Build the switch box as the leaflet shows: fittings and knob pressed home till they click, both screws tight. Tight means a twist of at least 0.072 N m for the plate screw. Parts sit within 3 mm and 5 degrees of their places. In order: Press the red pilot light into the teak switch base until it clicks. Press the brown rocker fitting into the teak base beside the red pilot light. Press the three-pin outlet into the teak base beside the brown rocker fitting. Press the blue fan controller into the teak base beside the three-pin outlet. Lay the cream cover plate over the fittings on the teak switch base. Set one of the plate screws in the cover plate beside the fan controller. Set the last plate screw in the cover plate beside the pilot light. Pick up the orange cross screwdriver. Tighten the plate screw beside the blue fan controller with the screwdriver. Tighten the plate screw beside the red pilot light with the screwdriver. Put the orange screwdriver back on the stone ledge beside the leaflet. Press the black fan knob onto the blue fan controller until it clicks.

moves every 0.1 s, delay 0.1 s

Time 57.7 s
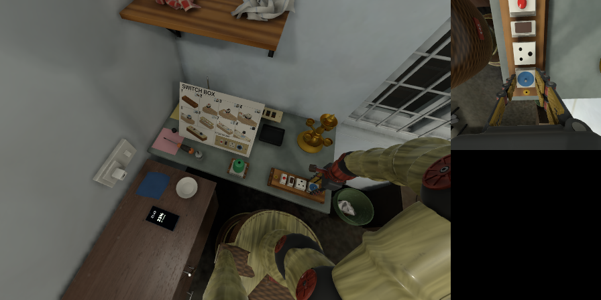C563 R600696302500600499534501594042e563541257

hold
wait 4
R499499499
R499501499501500501511
hold
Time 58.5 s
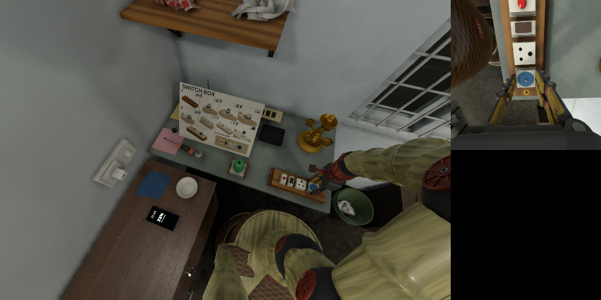C563 R600696302500600499534501594042e563541257

hold
hold
hold
hold
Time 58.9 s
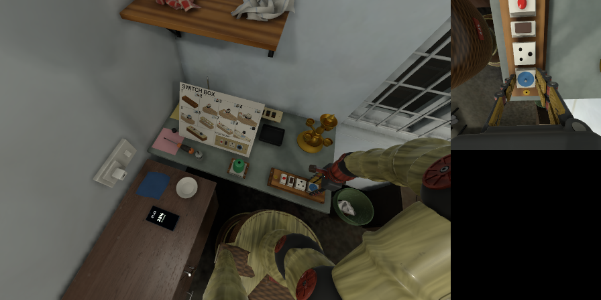C563 R600696302500600500534500594051e563541257

hold
Re497507497
Re497507497
hold
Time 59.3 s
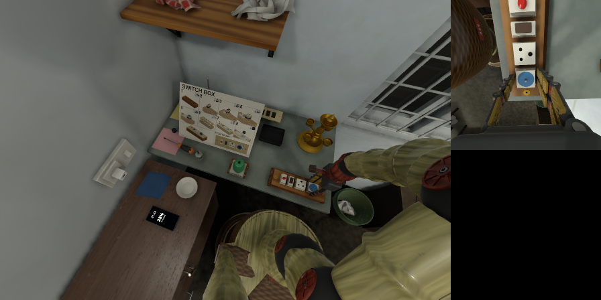C563 R600696302500600500534500594054e563541257

hold
R500495500
R500492500
R499488502500498500500
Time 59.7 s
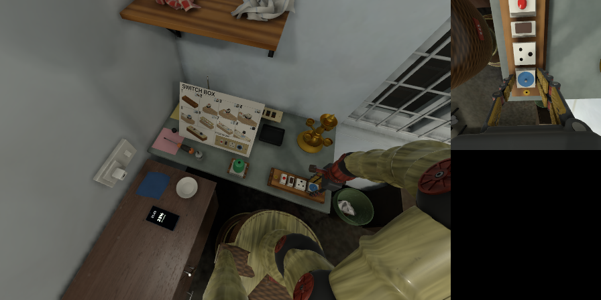C563 R600696302500600500534500594054e562541256

R497486505500495500481
R493485514500488500500
R489484522500481500500
R485485531500474500500
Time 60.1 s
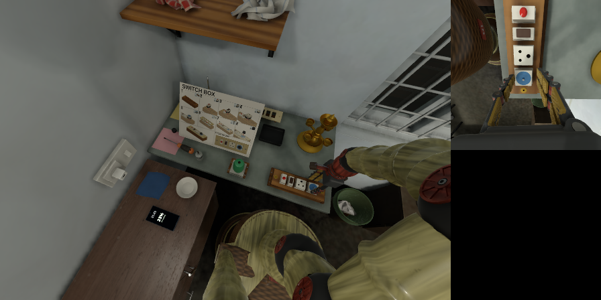C563 R598691306500600500525500597054e560540254

R482486537501469501500
R481488541501466501500
R482490542501464501500
R482494542501464501500
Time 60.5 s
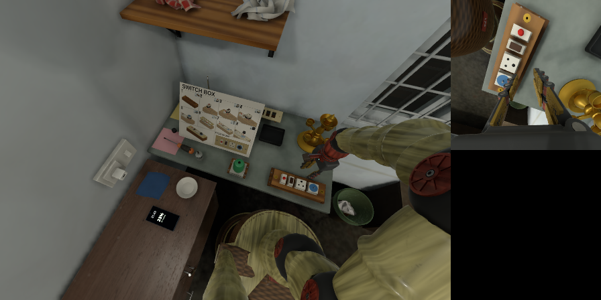C563 R591685321500600500482500598034e558539258

R483496543501464501500
R484498543501464501500
R484500543501464501500
R484502543501464500500
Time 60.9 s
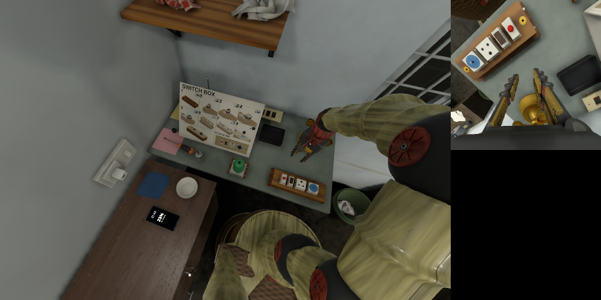C563 R584683339500600500434500575035e558541269

R485503543501464500500
R485503543501464500500
R486504543501464501500
R486505543501464501500
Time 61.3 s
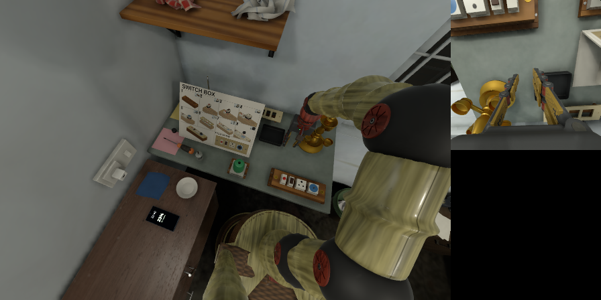C563 R577685358500600500405500531035e558546282

R486506543501465500500
R486507542501465500500
R487507542501464500500
R487507542501464500500
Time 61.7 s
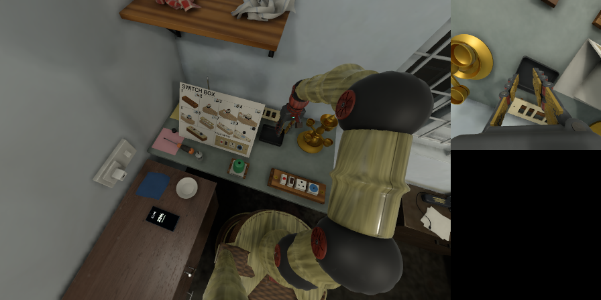C563 R571688376500600500402500479035e557553296

R487507543501464500500
R486507543501464500500
R487507542501465500500
R488507538501468500500
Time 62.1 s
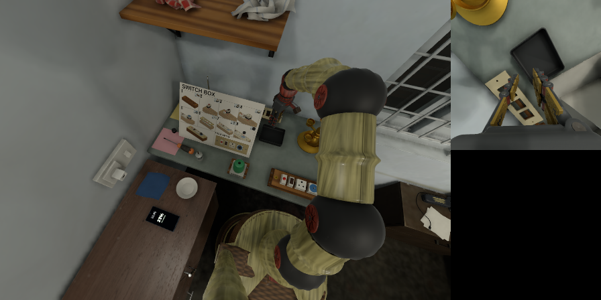C563 R565692395500600500427500432034e555562309

R490506533501472500500
R493504524501479501500
R496501515501486501500
R498499506
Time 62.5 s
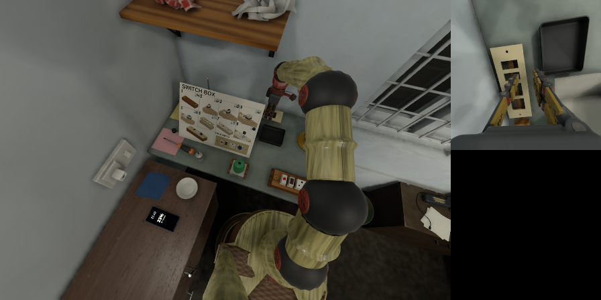C563 R561695409500600500460499408035e554572318

R500498501501498500500
hold
hold
hold
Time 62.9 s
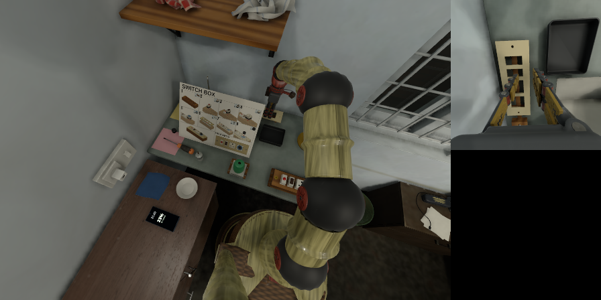C563 R560695411500600500466500406035e553573320

R500498499
hold
hold
R501498498
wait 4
R501497499
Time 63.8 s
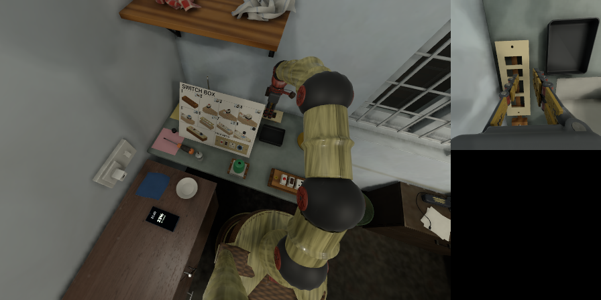C563 R560695411500600500466500406035e553573320

hold
hold
hold
R500503498
R500508498
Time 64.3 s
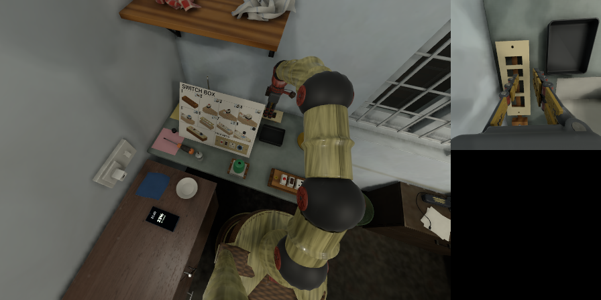C563 R560695411500600500466500406035e553573320

R501512498
R501512499
R501511498
R501509498
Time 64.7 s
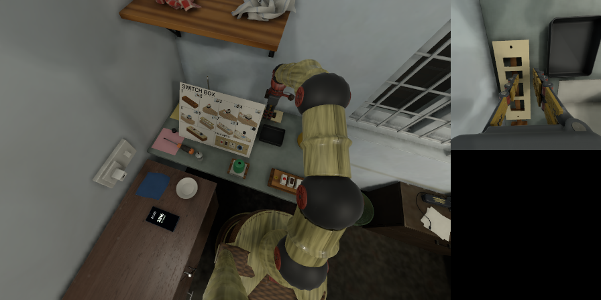C563 R560700411500600500466500406035e554575321

R501506498
R500504499
hold
hold
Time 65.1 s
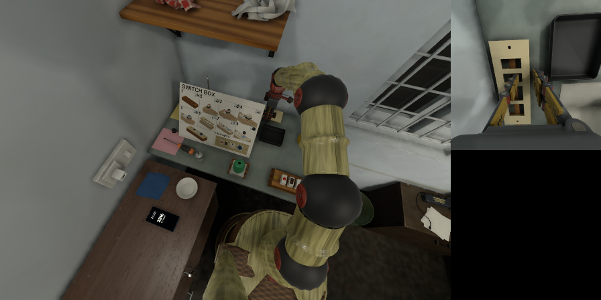C563 R560704411500600500466500406035e554577322

R501498498500500500480
hold
hold
Re501508501
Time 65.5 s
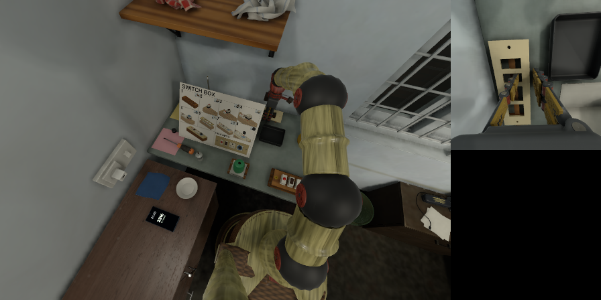C563 R560704411500600500466500406032e554577322

hold
hold
hold
hold
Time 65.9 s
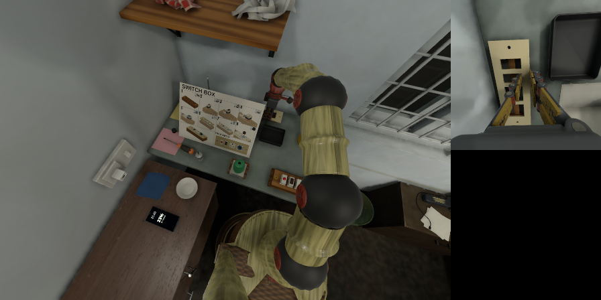C563 R560704411500600500466500406019e554578322

R500497498501500500495
R499496496
R498496493
R498497491
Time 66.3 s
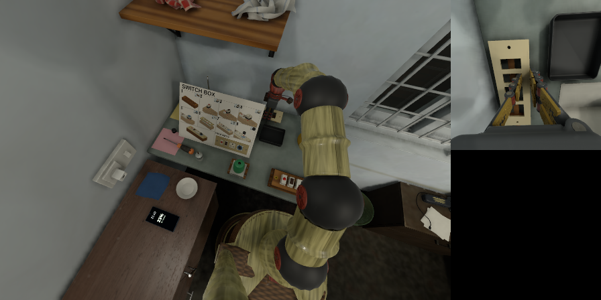C563 R560703410500600501466501406018e553577321

R498499491
R499498493
R500498495
R500499496500500500510
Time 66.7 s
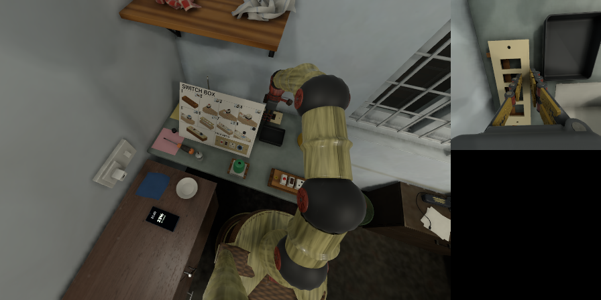C563 R559703407500600501466501406018e553575320

hold
hold
hold
hold
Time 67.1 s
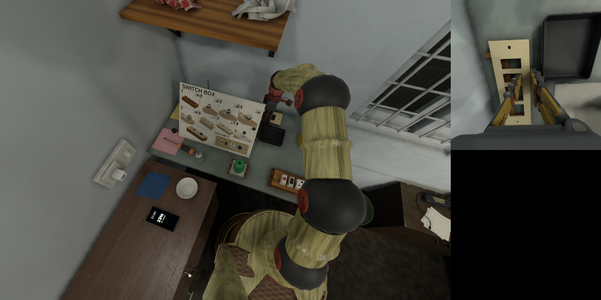C563 R559704407500600501466501406025e553575319

hold
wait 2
R501496499
R501493499
R501491501
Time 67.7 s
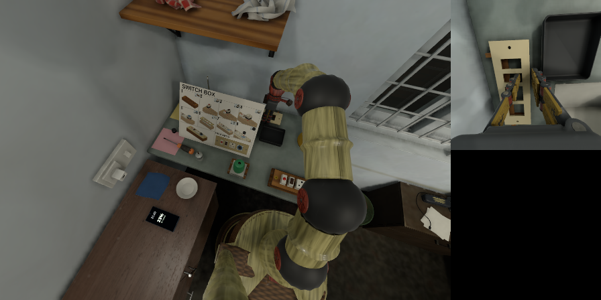C563 R559703407500600501466501406029e553575319

R500491503500500500540
R501491506500500500540
R501492508500500500540
R502494509500500500540
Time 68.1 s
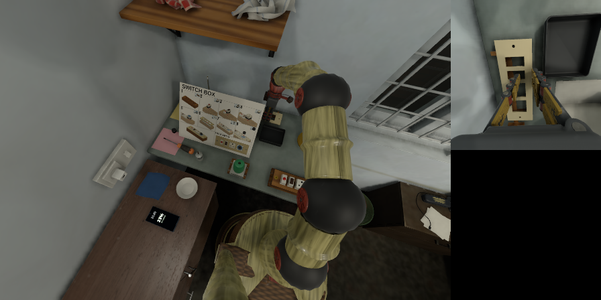C563 R559700409500600501466501406029e553574320

R501495511500500500540
R501496509500500500540
R501497507500500500540
R501497505501500500540
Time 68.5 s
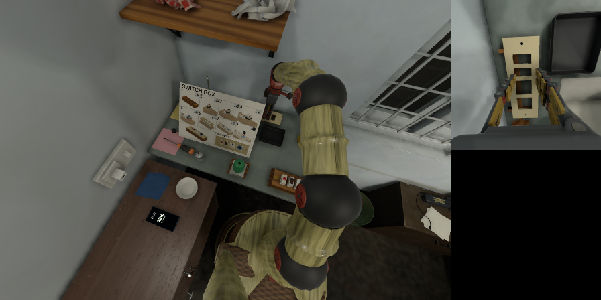C563 R559699414500600500466500406052e553576322

R501497503501500500536
hold
hold
hold
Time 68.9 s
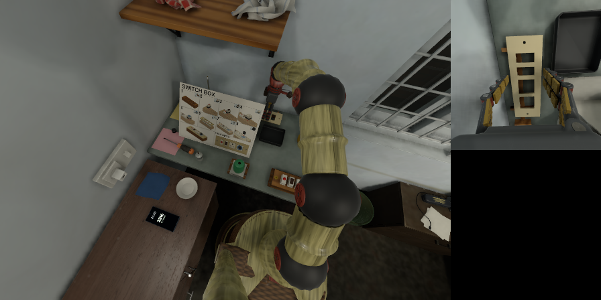C563 R559699415500600501466501406088e553577323

hold
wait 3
R501502499
R501506499
R500508499
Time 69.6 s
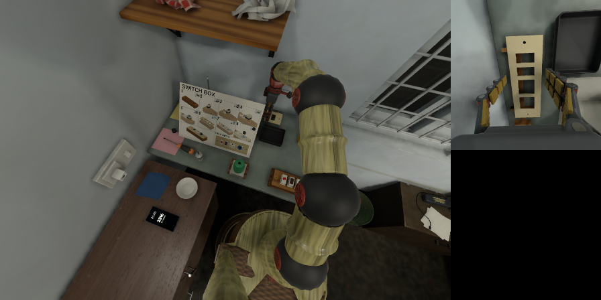C563 R559700415500600501466501406093e553577323

R500507499
R500506499
R501506498
R501505498
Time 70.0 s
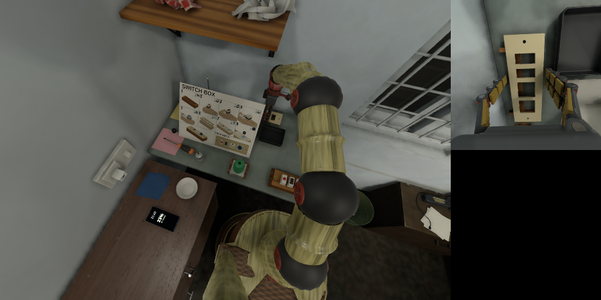C563 R559703415500600501466501406093e553579324

R501503498
R500500499
hold
R500498499500500501486
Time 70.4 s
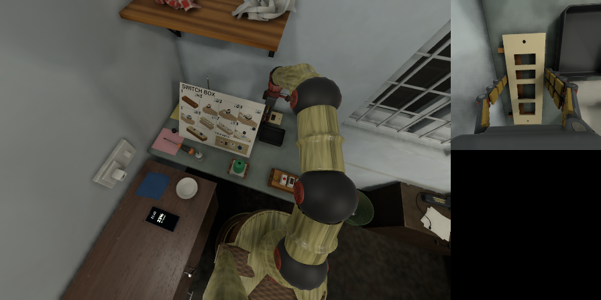C563 R559705415500600501466501406093e553580325

hold
R501498498500500500500
hold
hold
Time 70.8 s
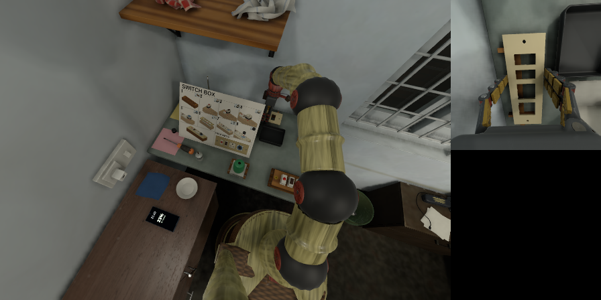C563 R559705415500600501466500406084e553581325

R501498499
hold
R501498499500500500493
R500498499500500500504
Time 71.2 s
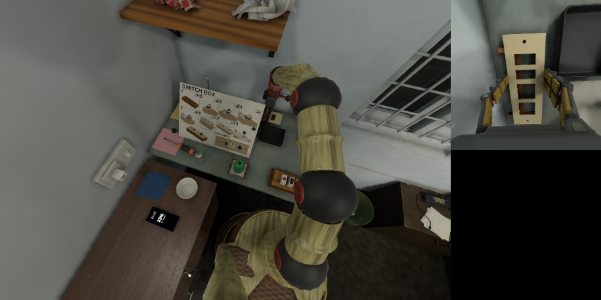C563 R559705415500600501466500406083e553581325

hold
hold
hold
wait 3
R501490494
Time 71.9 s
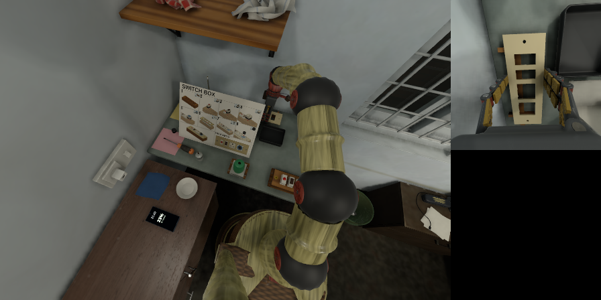C563 R559705415500600501466500406083e553581325

R502482487
R503473477500502500500
R503470467500504500500
R502471459500508500500
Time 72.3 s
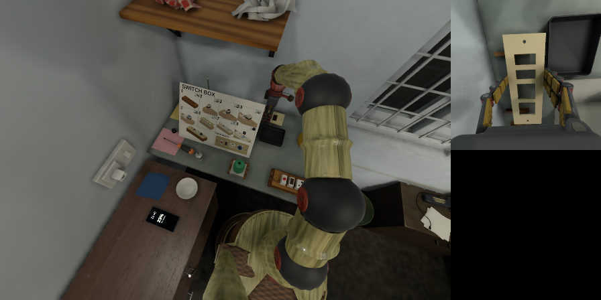C563 R560698408500600501464501407083e553574319

R502475452499513501500
R502479448499517501500
R503482447499520501500
R503485446499523500500
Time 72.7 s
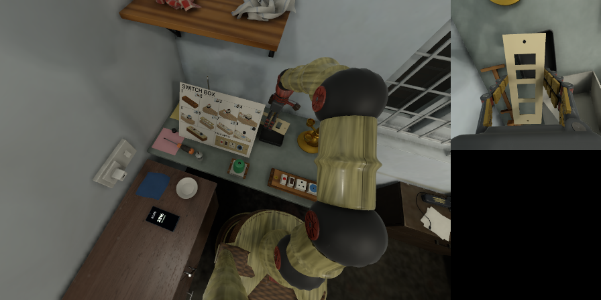C563 R560688389500600502446501416083e553559304

R503487445499524500500
R504489445499524500500
R505489445499525501500
R505490445498526501500
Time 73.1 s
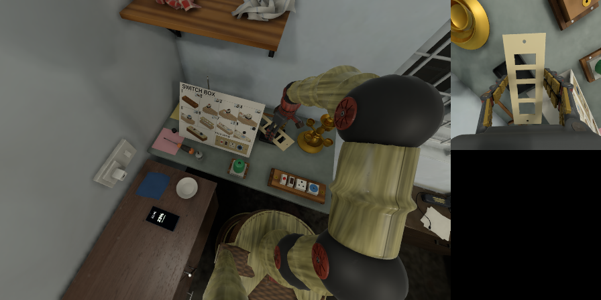C563 R562684366500600502420501440083e553548287

R505491445499527501500
R506493445499529500500
R507493446499531500500
R508493450499534500500
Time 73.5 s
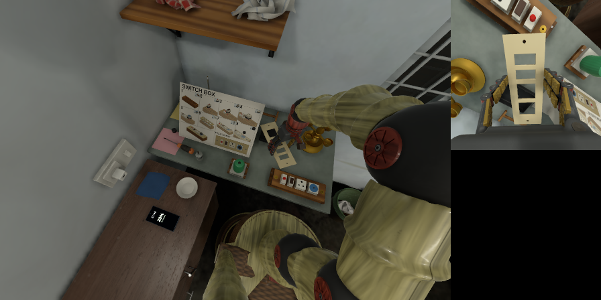C563 R563681344500600502403500477083e552541269

R508495454499536501500
R509497460499536501500
R510499466499537500500
R510500472499537500500
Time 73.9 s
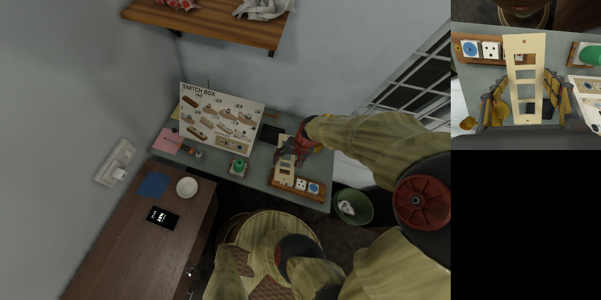C563 R567679326499600501404499529083e551537254

R509501477499537500500
R510502481500536500500
R510504484500536500500
R510505487500537500500
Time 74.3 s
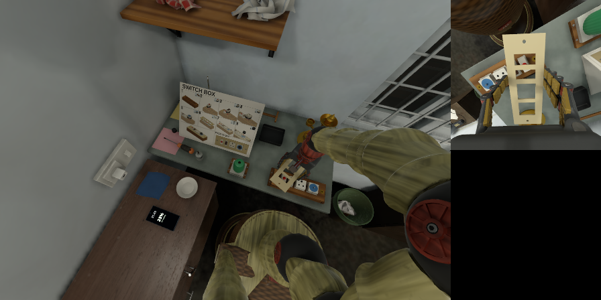C563 R571681317500600501433499575083e550536248

R510506489500537500500
R510507490500536500500
R509507491500536500500
R509509493500535500500
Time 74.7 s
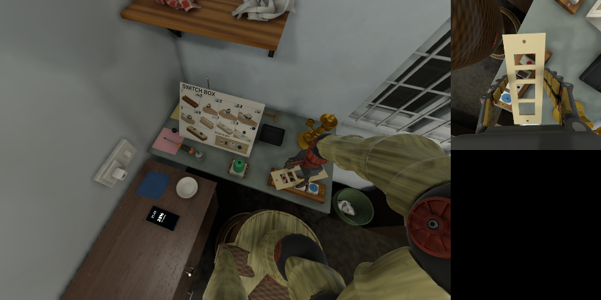C563 R575684313499600501482499598083e551536248

R508510494500533500500
R507511495500527500500
R505511496500520500500
R503509497500511499500
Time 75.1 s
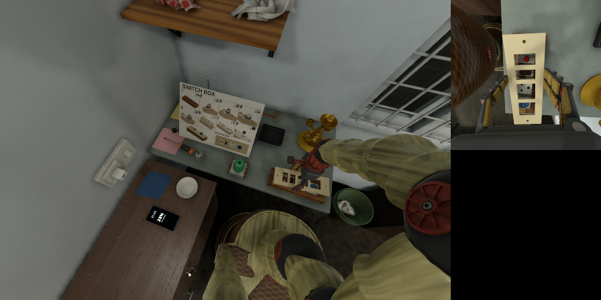C563 R578689311499600500527500596083e553538251

R501506498500505499500
R500502498
hold
hold
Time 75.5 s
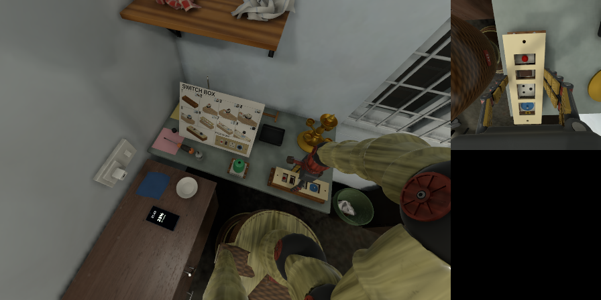C563 R578692310500600500534500594083e554539253

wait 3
R500501499500499501500
R500502500
R501503500
R501503499
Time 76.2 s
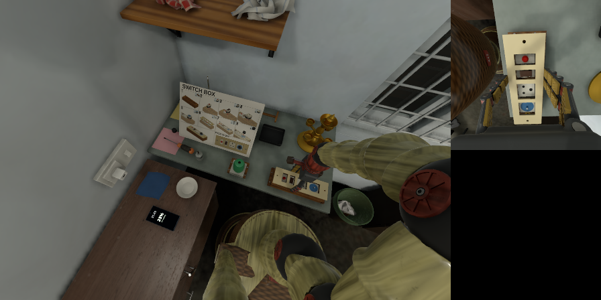C563 R578693310499600500533500594083e555539254

R500504498
R500504498
R500505499
R500505499
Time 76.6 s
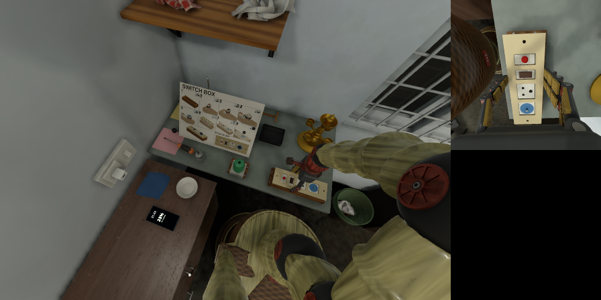C563 R578695310499600500533500594083e555540256

R500504499
R500503499500500500500
R500502499
hold
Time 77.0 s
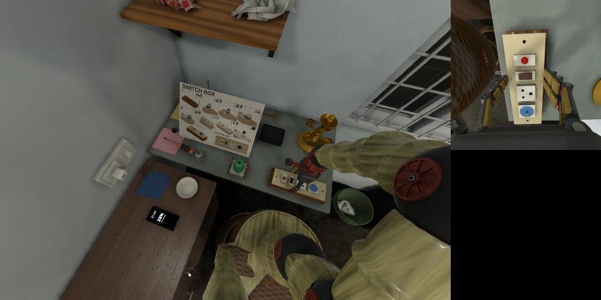C563 R578698310499600500533501594083e556541258

hold
R501499499500500500512
hold
hold
hold
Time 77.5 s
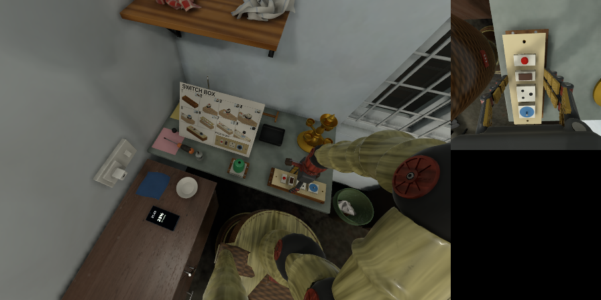C563 R578698310499600500533501594085e556541259

hold
hold
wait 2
R500495500
R499491503500501500460
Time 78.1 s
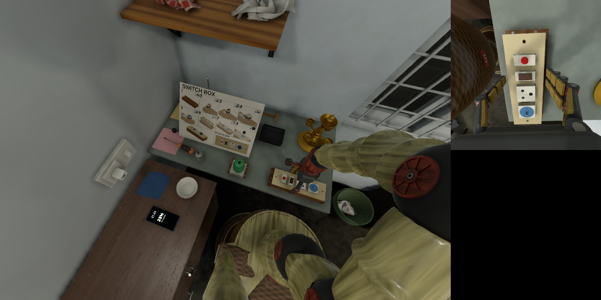C563 R578698310499600500533501594096e556541259

R498487512500504500460
R496484521500507500460
R494483533501511500500
R492484542501514500500
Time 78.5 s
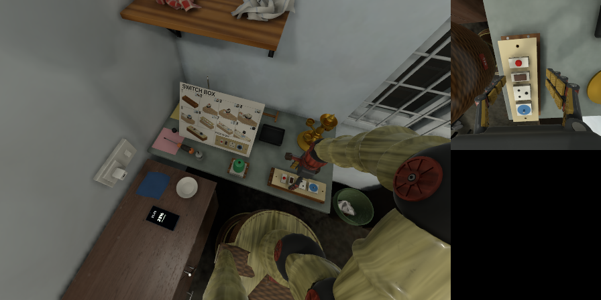C563 R577693316499600499538501592095e555540259

R491488548501515500460
R491491552501516500460
R491496553501516500460
R490499553501515500460
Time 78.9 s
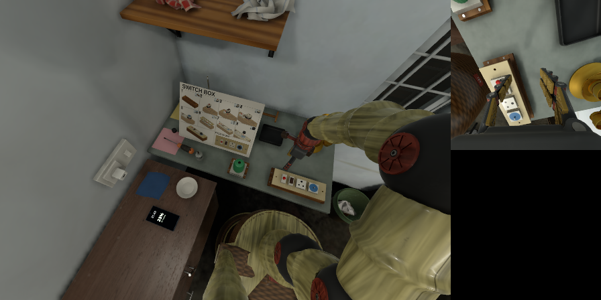C563 R573688335500600500558500582064e555541268

R489503552501513501463
R488505552501511501500
R487507552501509500500
R485508551502506500500
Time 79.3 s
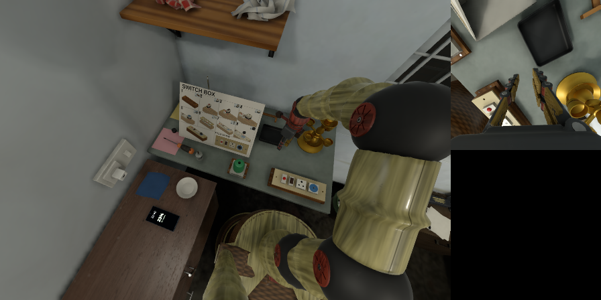C563 R569690358500600499573501569028e556547285

R483509550502503500500
R481508549
R478508548501497501500
R476507547501494501500
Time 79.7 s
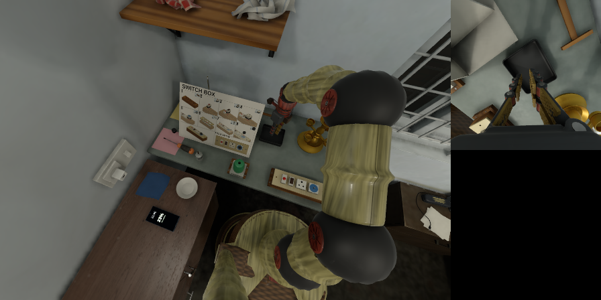C563 R561694380500600499577500564018e553557301

R473506545501491500500
R471504545502490500500
R468503543502489500500
R466501541501487501500
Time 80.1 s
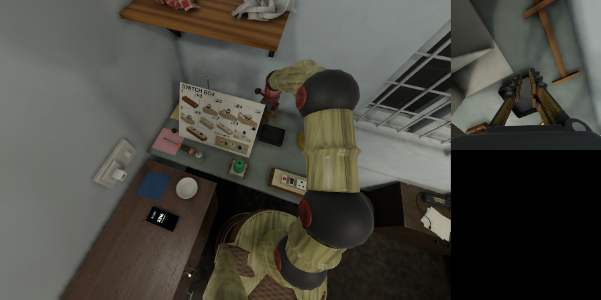C563 R550697400500600499569500572018e548567314

R465499540501486501500
R464497540501486500500
R462495538501487500500
R462493537501487501500
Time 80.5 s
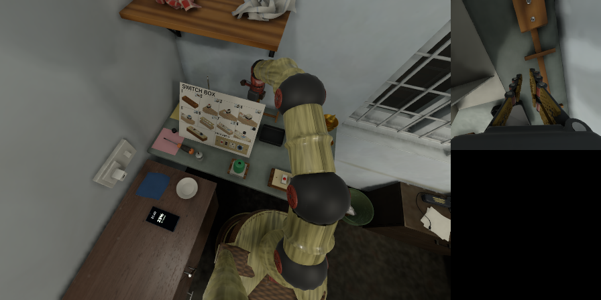C563 R535698418500600499554501584018e541579325

R465492533501487501500
R470492528501489500500
R479493519501492500500
R487494511501495501500
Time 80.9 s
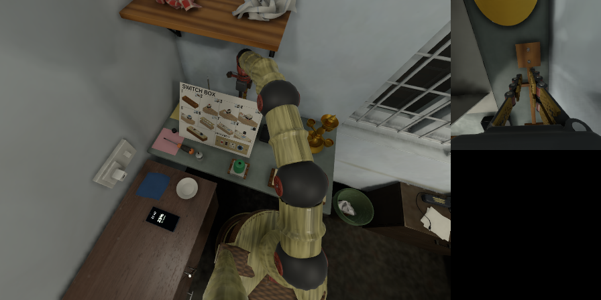C563 R520695432500600499538501593018e534591333

R495496504
Re498514503
R501498498501500500500
hold
